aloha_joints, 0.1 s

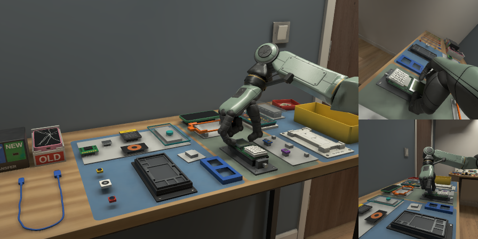R joints -64 10 95 39 -102 -62, 142 433 36, -13 -15 -98, -76 65 0, 24, tips 23 26 129, 22 85 131, 8 54 77, -13 51 69. Torso joints 736. Base. Camera -693 214 408, 85 42 -33, 44 -90 -1
[-1.116, 0.174, 1.658, 0.685, -1.773, -1.086, 0.21, 0.023, 0.026, 0.129, 0.022, 0.085, 0.131, 0.008, 0.054, 0.077, -0.013, 0.051, 0.069, 0.736, 0.000, 0.000, 0.000]

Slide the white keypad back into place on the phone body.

[-1.116, 0.174, 1.657, 0.685, -1.773, -1.086, 0.25, 0.022, 0.024, 0.128, 0.022, 0.089, 0.130, 0.008, 0.054, 0.084, -0.013, 0.050, 0.075, 0.736, 0.000, 0.000, 0.000]
